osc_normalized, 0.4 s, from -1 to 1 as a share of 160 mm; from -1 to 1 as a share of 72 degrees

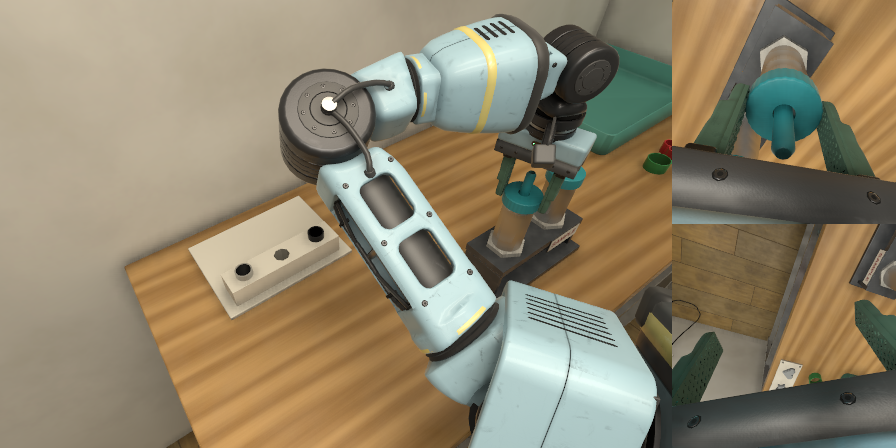R 432 7 400, 0 0 -100, 0 100 0, 110. L 429 295 194, 1 1 -100, 24 97 1, 56. Base. Camera -130 334 643, 62 32 -71, 42 -91 -4

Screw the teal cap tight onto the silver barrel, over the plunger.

[0.000, 0.000, 0.000, 0.000, 0.000, 0.000, -1.00, 0.007, 0.002, -0.002, 0.001, 0.008, -0.659, 0.19, 0.000, 0.000, 0.000]
